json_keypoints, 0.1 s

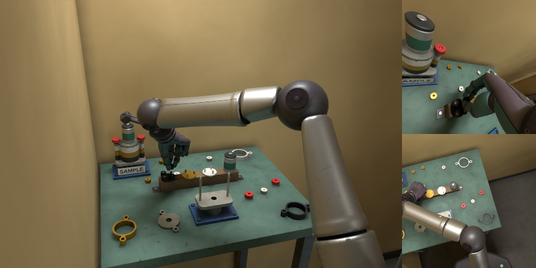R 653 96 77, 0 0 -100, 64 -77 0, 6, tips 15 36 124, 24 56 125, 6 58 125, -10 43 56, -22 42 51. Base. Camera -135 406 585, 80 -42 -43, -45 -89 2
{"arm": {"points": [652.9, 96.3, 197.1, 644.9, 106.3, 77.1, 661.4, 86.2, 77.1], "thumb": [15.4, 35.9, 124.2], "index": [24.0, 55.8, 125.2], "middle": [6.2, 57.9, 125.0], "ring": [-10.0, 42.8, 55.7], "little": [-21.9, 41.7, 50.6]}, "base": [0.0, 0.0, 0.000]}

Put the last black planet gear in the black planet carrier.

{"arm": {"points": [653.5, 96.3, 194.7, 647.3, 103.9, 74.7, 660.1, 88.5, 74.8], "thumb": [16.1, 47.2, 120.6], "index": [22.8, 50.6, 123.4], "middle": [5.9, 51.6, 122.4], "ring": [-10.2, 43.1, 55.6], "little": [-21.2, 40.9, 51.3]}, "base": [0.0, -0.1, 0.000]}
